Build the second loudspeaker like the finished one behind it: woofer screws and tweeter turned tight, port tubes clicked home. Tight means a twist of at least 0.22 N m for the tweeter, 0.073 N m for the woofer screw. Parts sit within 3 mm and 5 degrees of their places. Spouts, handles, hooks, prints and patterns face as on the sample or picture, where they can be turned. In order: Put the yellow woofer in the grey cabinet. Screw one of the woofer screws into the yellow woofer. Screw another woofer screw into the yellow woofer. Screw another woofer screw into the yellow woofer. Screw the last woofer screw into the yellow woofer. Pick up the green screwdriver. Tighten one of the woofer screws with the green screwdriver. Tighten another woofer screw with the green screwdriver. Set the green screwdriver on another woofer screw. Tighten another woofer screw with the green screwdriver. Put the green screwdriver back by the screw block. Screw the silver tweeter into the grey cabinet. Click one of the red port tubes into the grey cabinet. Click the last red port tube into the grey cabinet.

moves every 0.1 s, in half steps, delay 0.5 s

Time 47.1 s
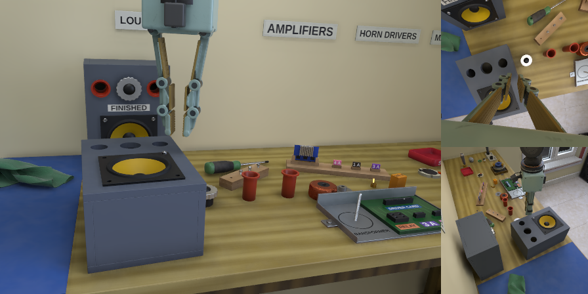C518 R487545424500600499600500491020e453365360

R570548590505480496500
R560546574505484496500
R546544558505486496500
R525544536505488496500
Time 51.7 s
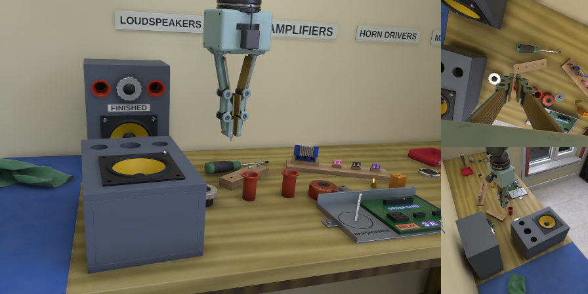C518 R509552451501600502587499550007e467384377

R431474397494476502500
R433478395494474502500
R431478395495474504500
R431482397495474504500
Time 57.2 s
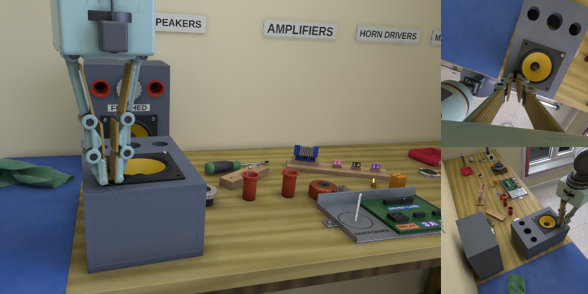C518 R463552381500600500587500548013e446356348

R514500493
R506500511
R495500521
R489500527
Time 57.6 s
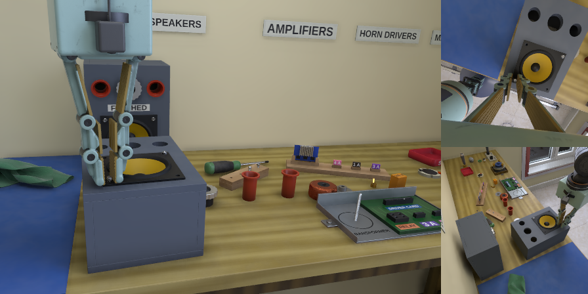C518 R463553381500600500587500549014e446356348

R485500531
R486500520
R485500505
R492500488
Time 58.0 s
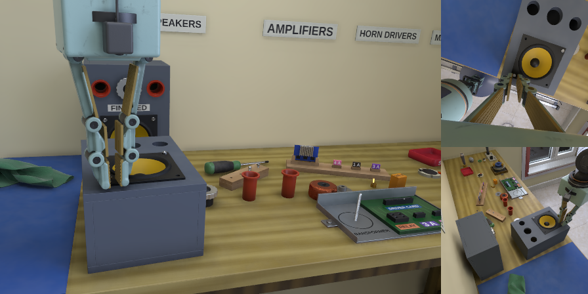C518 R465553379500600500587500549014e448356347

R503500480
R513500470
R515500469
R514500480
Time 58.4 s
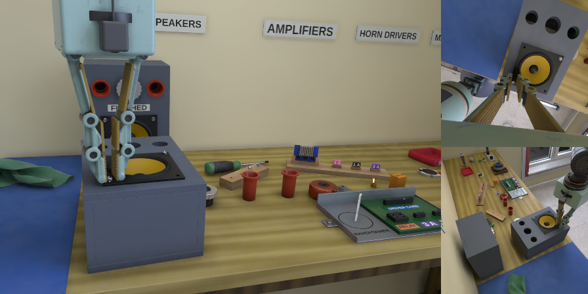C518 R462553384500600499587500549014e445357350

R515500495
R506500511
R495500521
R489500527
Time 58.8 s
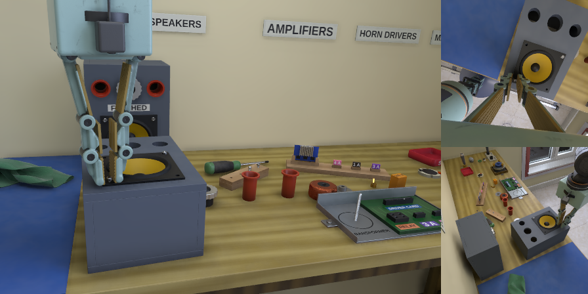C518 R463553381500600500587500549014e446356348

R487500530
R486500520
R484502508
R492500488
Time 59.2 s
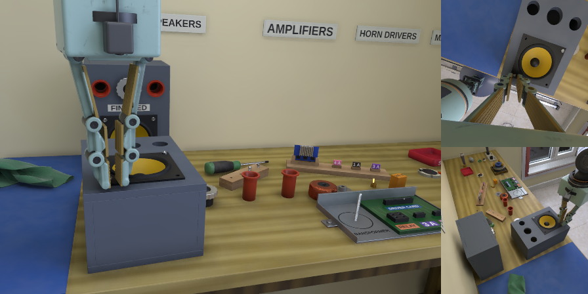C518 R465553379500600500587500549014e448356347

R503502478
R513502470
R513500470
R514500480
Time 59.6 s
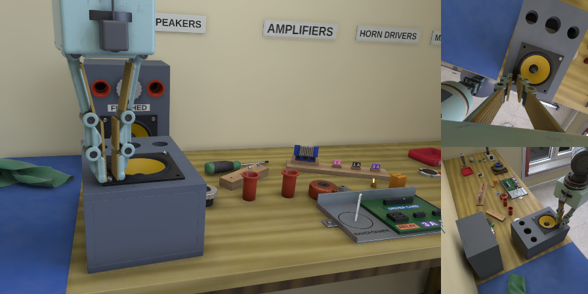C518 R462552384500600499587500549014e445357350

R514502493
R508502510
R495500521
R489502527
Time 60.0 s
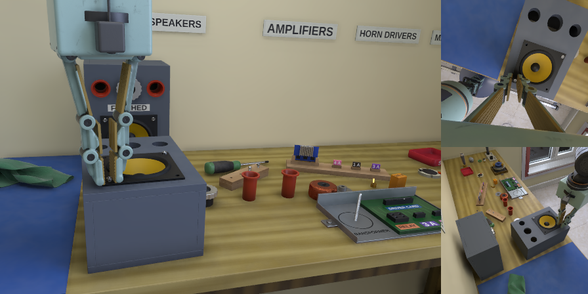C518 R463553381500600501587499549014e446356348

R485502531
R486500520
R485500505
R492500488
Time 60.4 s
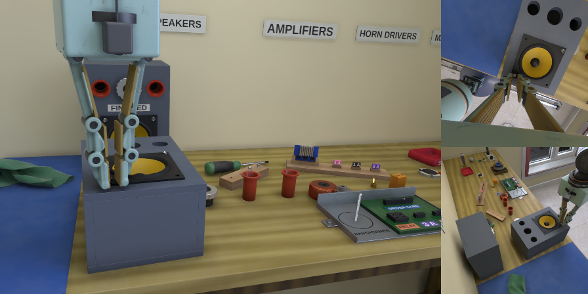C518 R465552379500600500587500549014e448356347

R505500477
R513500470
R513500470
R514500480
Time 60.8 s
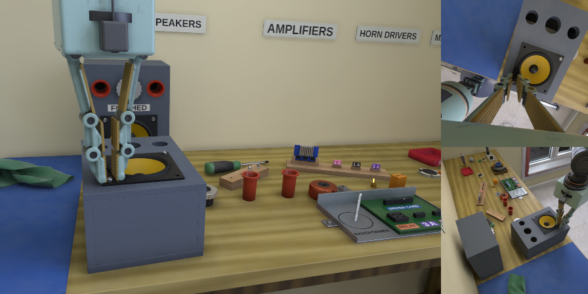C518 R462553384500600499587500549014e445357350

R515500495
R508502510
R495502521
R489500527
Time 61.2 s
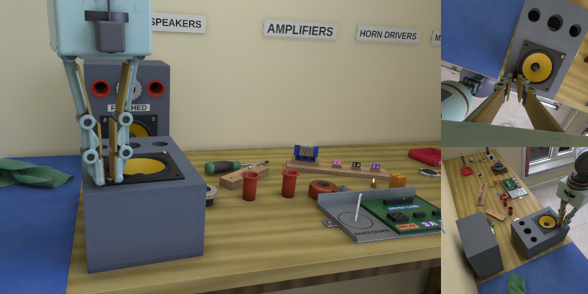C518 R463552381500600500587499549014e446356348

R485500531
R486500520
R485500505
R492500488
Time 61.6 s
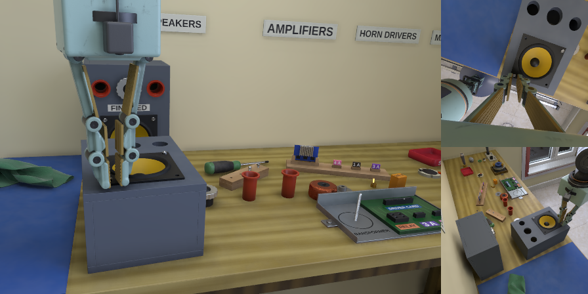C518 R465553379500600500587500549014e448356347

R503502478
R513502472
R513500470
R514500480
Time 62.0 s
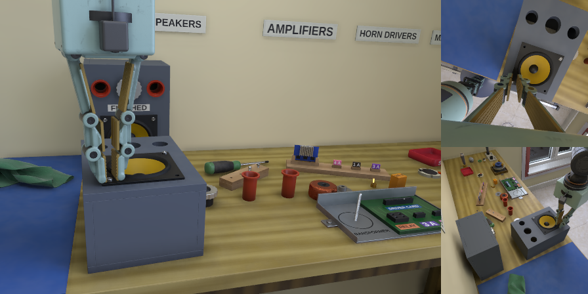C518 R462553384500600499587500549014e445357350

R514500493
R508500510
R497500522
R489500527
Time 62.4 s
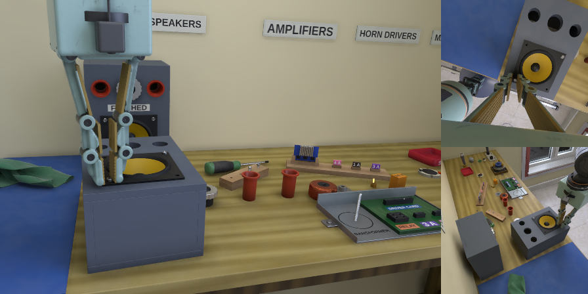C518 R463553381500600500587499549014e446356348

R485500531
R490494519
R496488501
R507488491
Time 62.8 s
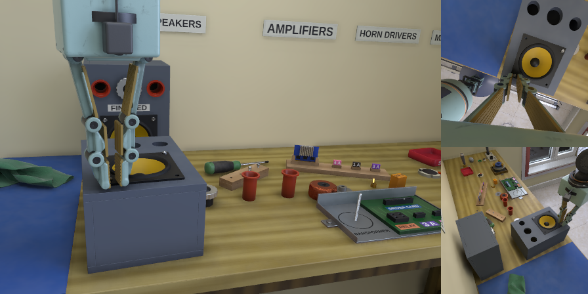C518 R465553379500600500587500549014e448356347

R516496490
R515504495
R508506497
R500506500
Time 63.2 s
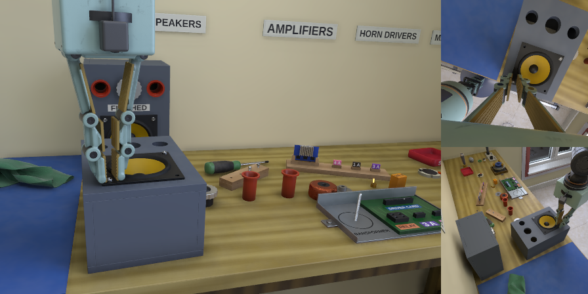C518 R462552384500600499587500549014e445356349

R500506500
hold
hold
R500494500
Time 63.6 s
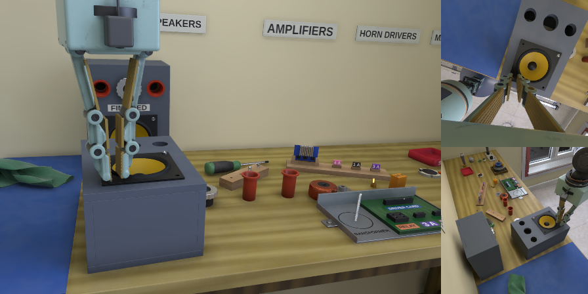C518 R465551382500600500587500549014e446356347

R500480500
R497458499500498500500
R498442501500496500500
R503432503500494500500
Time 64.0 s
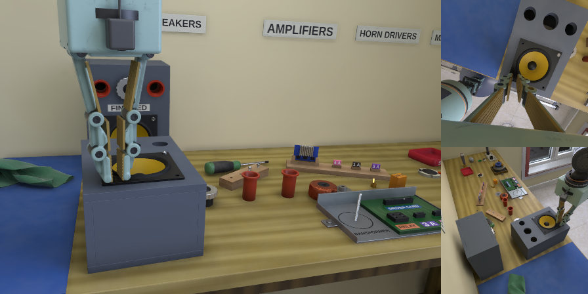C518 R465552382500600500587500549014e447356348

R509436514500494500500
R527452539500492500500
R545470567498488501507
R563490592498488501500
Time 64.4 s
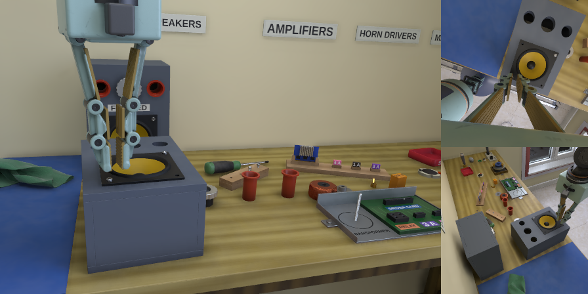C518 R465546382500600500587500549014e444353343

R569504605500488500500
R573516610500488500500
R575522609502488499500
R575526609503488497500
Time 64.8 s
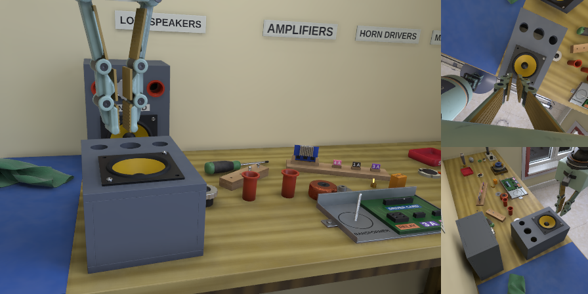C518 R468533388500600501584499554014e439348333

R573528608505488496500
R573530608505488496500
R573532608506490498500
R573534608506490498500
